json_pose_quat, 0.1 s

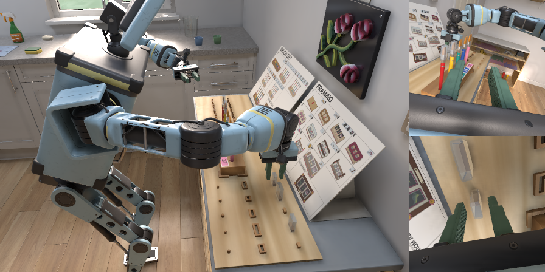R 599 -255 898, 0 1 -100, -100 1 0, 33. L 356 195 1066, 25 -97 4, -97 -25 1, 36. Base. Camera 318 -989 1559, 6 83 -55, 100 -9 -2
{"right": {"position": [0.599, -0.255, 0.898], "rotation": [0.000, -0.703, 0.711, 0.004], "gripper": 0.033}, "left": {"position": [0.356, 0.195, 1.066], "rotation": [0.443, 0.549, -0.425, 0.567], "gripper": 0.036}, "base": [0.000, 0.000, 0.000]}

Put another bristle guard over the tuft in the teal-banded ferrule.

{"right": {"position": [0.600, -0.256, 0.898], "gripper": 0.001}}
